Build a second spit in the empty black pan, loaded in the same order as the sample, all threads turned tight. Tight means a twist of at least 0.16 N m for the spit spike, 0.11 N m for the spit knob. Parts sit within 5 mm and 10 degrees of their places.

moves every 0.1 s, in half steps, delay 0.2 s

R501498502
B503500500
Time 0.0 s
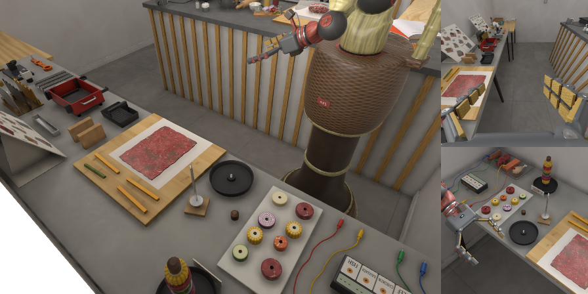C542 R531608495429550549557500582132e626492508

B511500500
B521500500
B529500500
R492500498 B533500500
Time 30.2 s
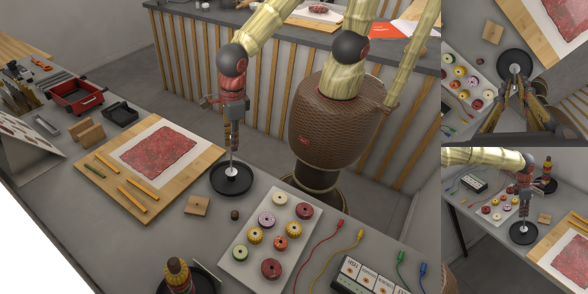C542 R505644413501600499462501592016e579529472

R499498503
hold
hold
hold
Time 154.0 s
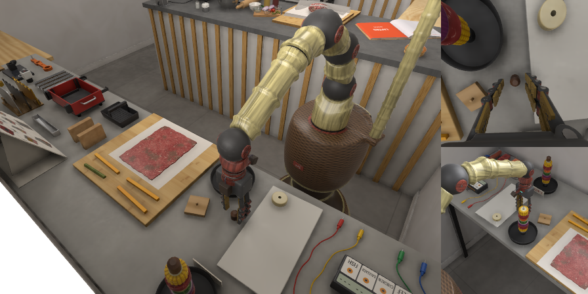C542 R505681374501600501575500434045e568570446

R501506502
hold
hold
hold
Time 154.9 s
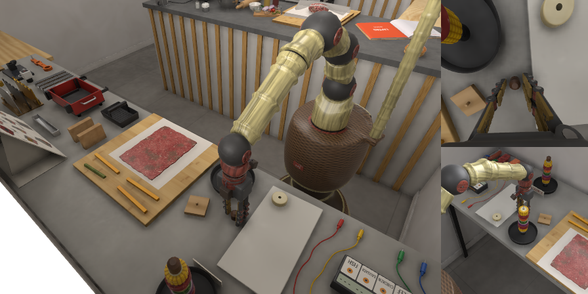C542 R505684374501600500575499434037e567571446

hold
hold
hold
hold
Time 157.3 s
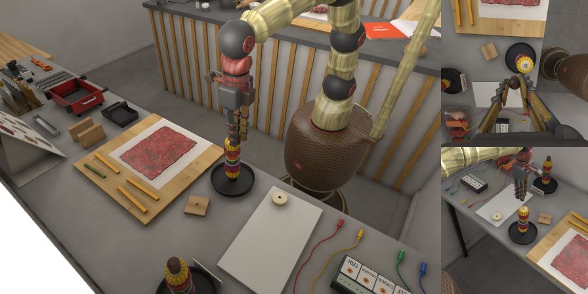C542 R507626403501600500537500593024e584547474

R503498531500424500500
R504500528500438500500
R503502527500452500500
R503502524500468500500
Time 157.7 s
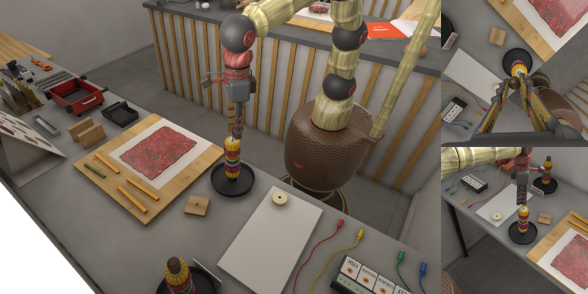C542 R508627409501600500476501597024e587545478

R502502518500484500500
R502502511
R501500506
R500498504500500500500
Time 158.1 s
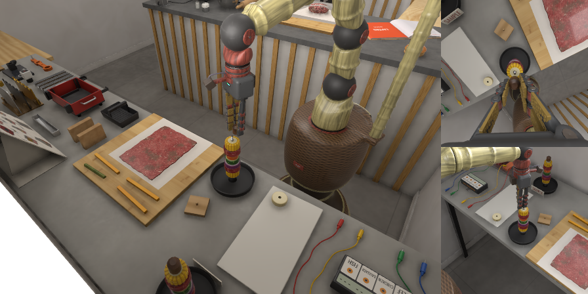C542 R508628413501600500457501590024e588545479

hold
R500496504
hold
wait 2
R498496501
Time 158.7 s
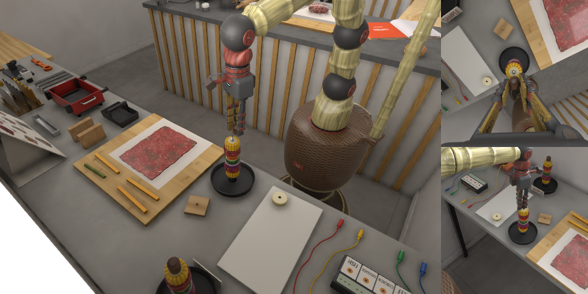C542 R508628414501600500457500590024e588545479

R494498499
R492498498
R490498499
R490498499
R490498499
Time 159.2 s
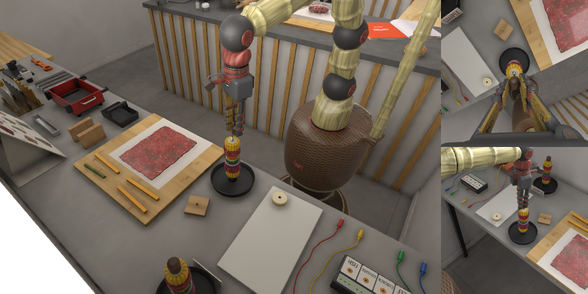C542 R507628413501600500457500590024e587545479

R490498499
R492498498
R496500500
R499504503
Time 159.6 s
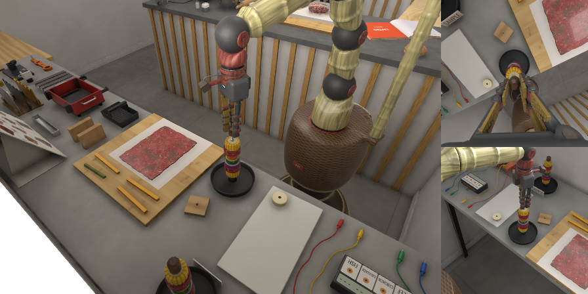C542 R505628412501600500457500590024e585546477

R502506503
R502506503
R501506502
R499508503
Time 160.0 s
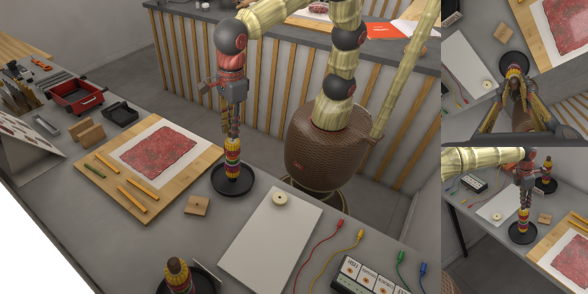C542 R504630412501600500457500590024e585546477

R499510503
R499508503
R499504503
R498504504
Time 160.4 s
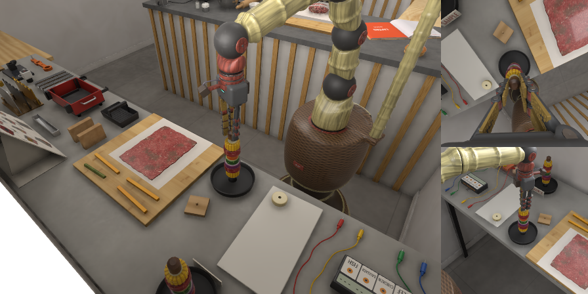C542 R505632412501600500457501590024e585547477

hold
R499498503
hold
hold
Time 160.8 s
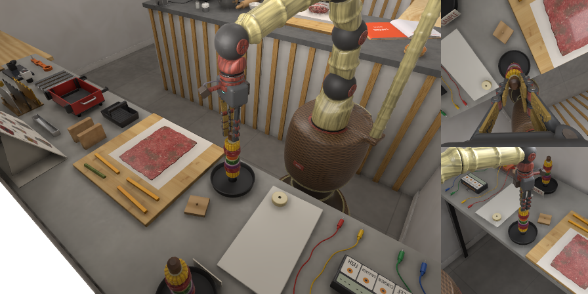C542 R505632412501600500457500590024e584547476

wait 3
R498498504498508501500
R499498503497548499500
R499498503497594499500
R499498503497616499500
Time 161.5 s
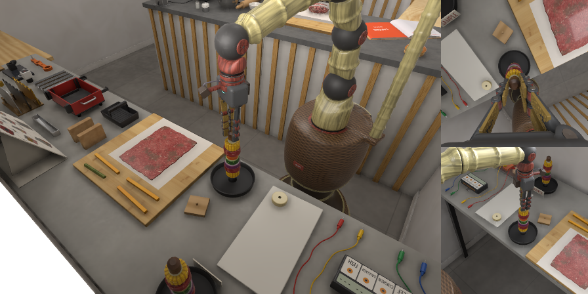C542 R505632412501600500459500591024e585547477

R499498503497622499500
R499498503497622499500
R499498503498622501500
R499498503498620501500
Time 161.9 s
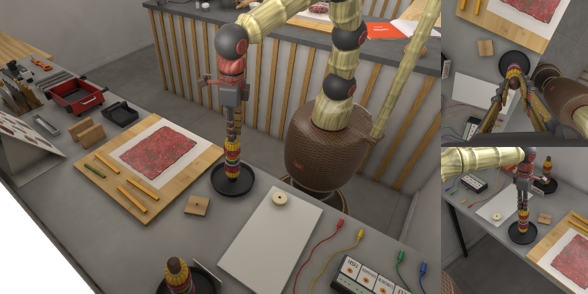C542 R505632411501600500534499594024e584547477

R499498503498620501500
R499498503498620501500
R499498503498620501500
R498498504498620501500
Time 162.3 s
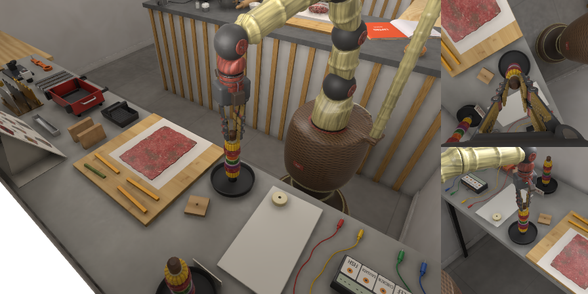C542 R504632411501600500598499521024e584547476

R498498504500620500500
R499498503500620500500
R499498503500622500500
R500498504500622500500
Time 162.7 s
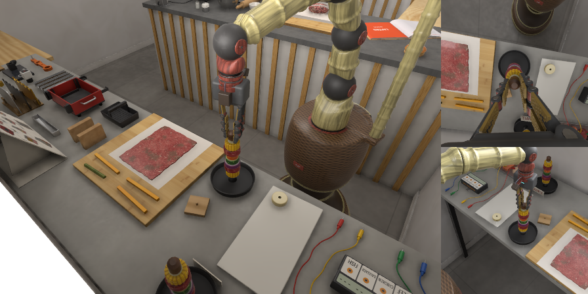C542 R504632411502600500584499446024e584547476

R500498504500620500500
R500498504500620500500
R500498504500620500500
R500498504500620500500
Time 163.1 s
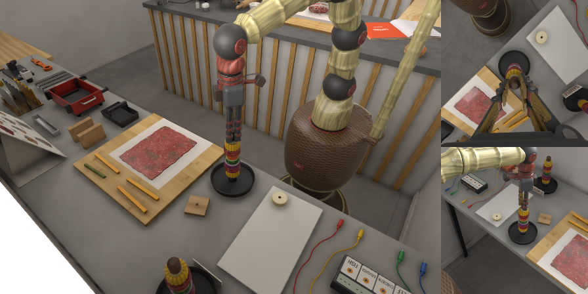C542 R504632411501600499510499400024e584547477

R500498504500620500500
R500498504500620500500
R500498504500620500500
R500498504499620498500
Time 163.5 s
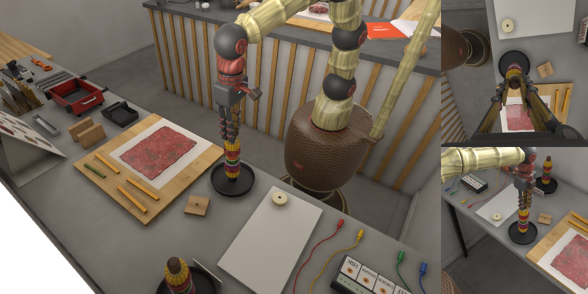C542 R504632412501600499421500439024e585547477

R501498502499620498500
R501498502499620498500
R501498502499612498500
R499498503499572498500
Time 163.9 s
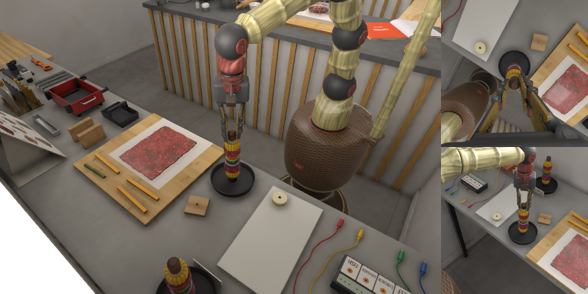C542 R504632412501600500403501523024e585547477

hold
hold
hold
R499498503499500498510
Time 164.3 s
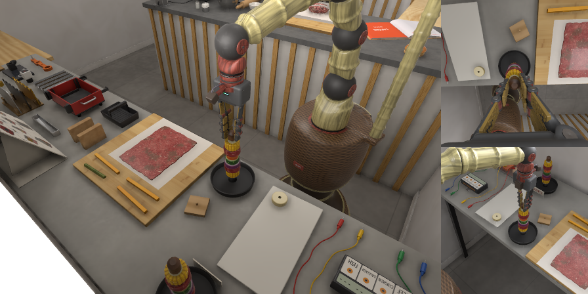C542 R505632412501600500421500562024e585547477

hold
hold
hold
hold
hold
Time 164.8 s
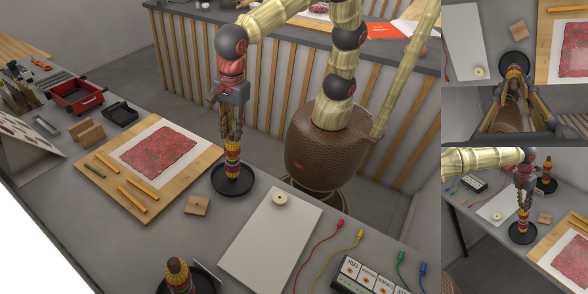C542 R504633412501600500421501562032e585547477

R502496503500472500500
R501496502500426500500
R499496503498392501500
R499498503498380501500
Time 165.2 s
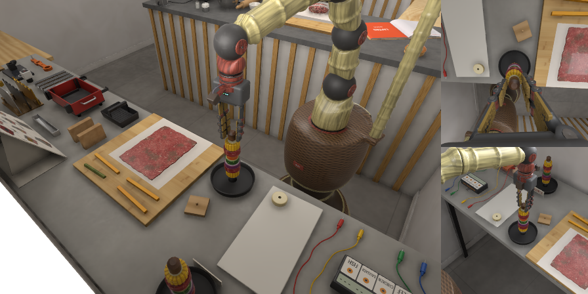C542 R504632412501600500408501540034e584547477

R500498504500380500500
R501496502500380500500
R501496502500380500500
R502498503498380501500
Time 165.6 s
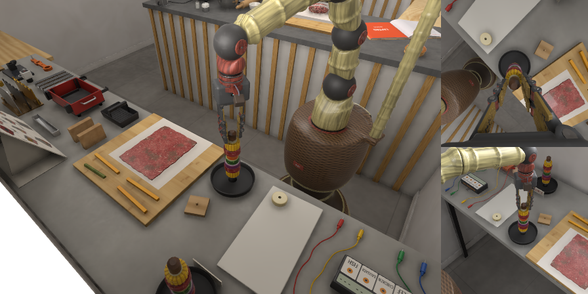C542 R504633412501600500407501464034e584547477

R500498504498380501500
R500496504500380500500
R499496503501380502500
R499498503500380500500
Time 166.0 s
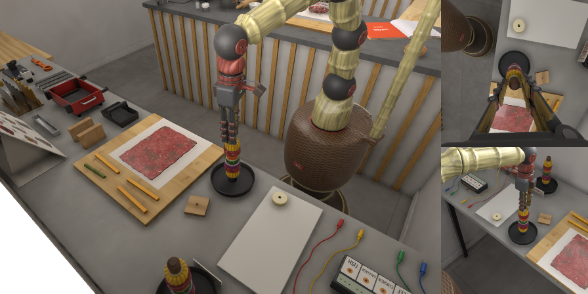C542 R504633412501600499470500405034e585547477

R502498503500380500500
R500496504498380501500
R501496502498380501500
R499496503500380500500
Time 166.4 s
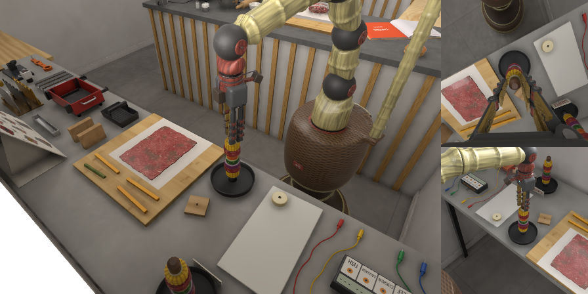C542 R504633412501600500556499417034e584547477

R499498503501380502500
R499498503500380500500
R502496503500380500500
R502496503498380501500
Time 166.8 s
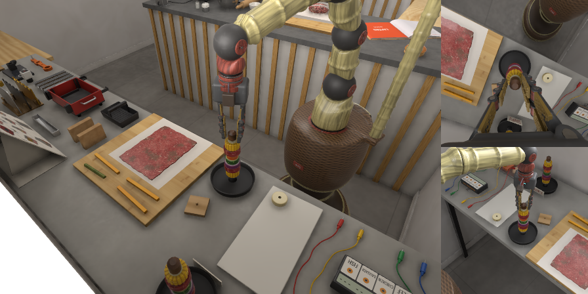C542 R504633411501600500600499503034e584547477

R502498503498380501500
R500498504500380500500
R499496503500378500500
R501496502498378501500
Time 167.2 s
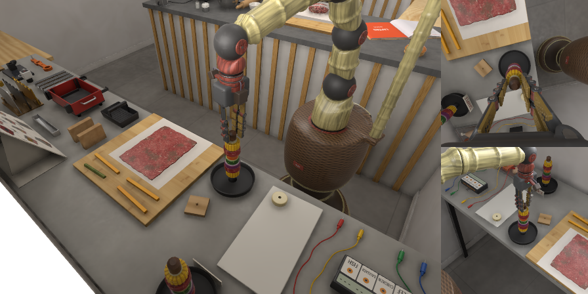C542 R504633412501600500569500572034e585547477

R501496502498380501500
R500496504498380501500
R500498504500408500500
R500498504500454500500
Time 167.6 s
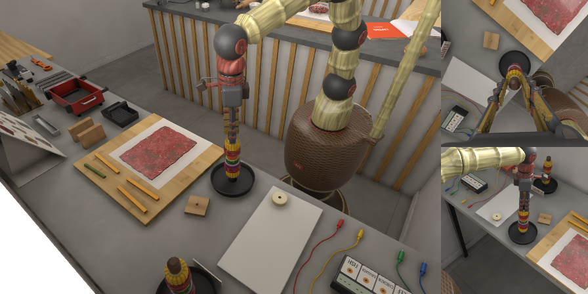C542 R504632411501600499475501597034e584547477

hold
R501496502
hold
hold
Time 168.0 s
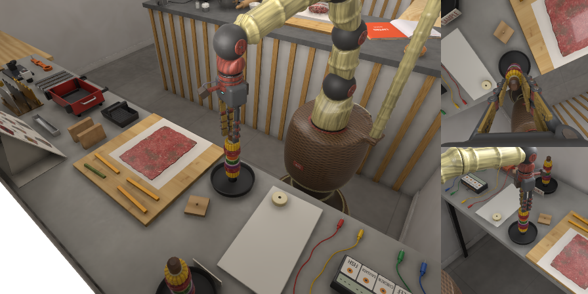C542 R504632411501600500456501590034e584547477

R500498504500500500465
hold
hold
R501496502
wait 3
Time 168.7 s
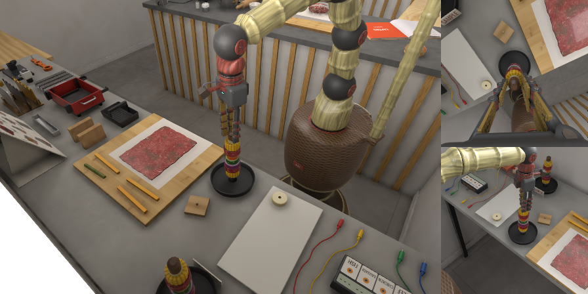C542 R504632411501600500456501590029e584547477

hold
hold
hold
R500496504500510500500
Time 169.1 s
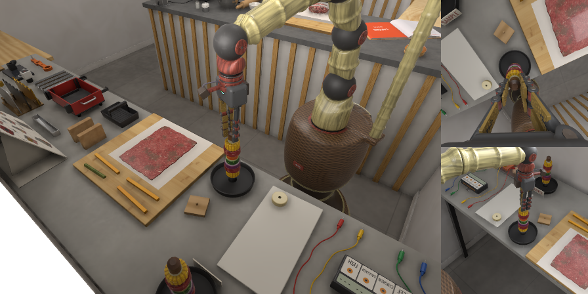C542 R504633411501600500456501590025e584547477

R500496504500550500500
R500496504500594500500
R500496504500616500500
R500496504502620499500
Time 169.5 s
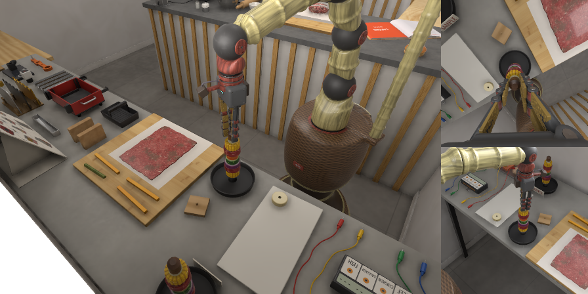C542 R504633411502600499470501595024e584547477

R500496504502620499500
R500496504502620499500
R502496503502620499500
R502496503502620499500
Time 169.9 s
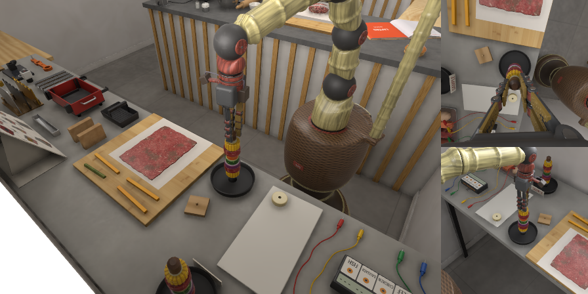C542 R504633411501600499554500584024e585547477

R501496502501620497500
R499496503499620498500
R501496502499620498500
R501496502499622498500
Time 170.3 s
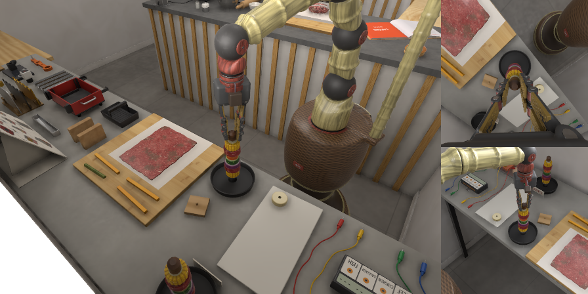C542 R504633412500600500600500499024e585547477

R499496503499622498500
R499496503499620498500
R499496503499620498500
R499496503497620499500
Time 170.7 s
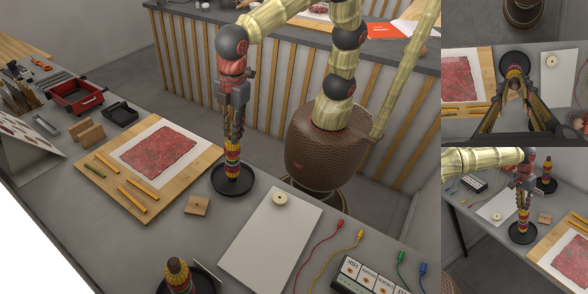C542 R504633412500600500561500421024e585547477

R499496503497620499500
R499496503497620499500
R499496503497620499500
R499496503497622499500
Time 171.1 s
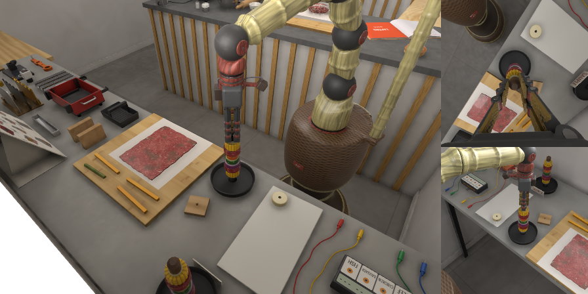C542 R505633412501600501488501401024e584547476

R499496503498622501500
R499496503498620501500
R498496504498620501500
R498496504498620501500
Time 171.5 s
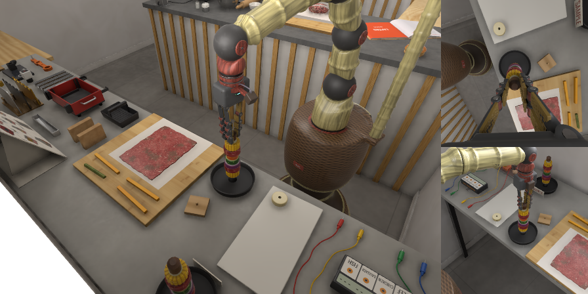C542 R505633411501600500415501448024e584547476

R499496503500620500500
R499496503500612500500
R500496504501570502500
R500496504501526502500
